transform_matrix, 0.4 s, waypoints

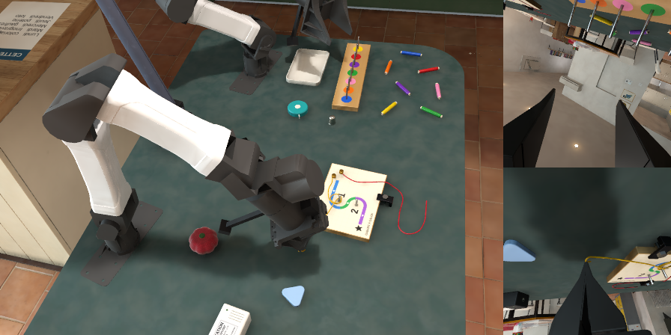R 402 -188 815, 46 24 -86, -47 88 0, 0. L 275 337 913, 91 -36 -20, 34 93 -15, 75. Camera 617 -631 1598, -37 56 -74, 88 46 -10
right matrix: -0.756 -0.468 0.457 0.402 -0.402 0.884 0.240 -0.188 -0.516 -0.003 -0.856 0.815; gripper: 0.000
left matrix: -0.237 0.335 0.912 0.275 -0.067 0.931 -0.360 0.337 -0.969 -0.146 -0.198 0.913; gripper: 0.075

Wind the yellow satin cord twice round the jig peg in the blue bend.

right matrix: -0.775 -0.435 0.458 0.402 -0.375 0.900 0.221 -0.206 -0.509 0.000 -0.861 0.801
left matrix: -0.237 0.334 0.912 0.275 -0.067 0.931 -0.359 0.337 -0.969 -0.146 -0.198 0.913
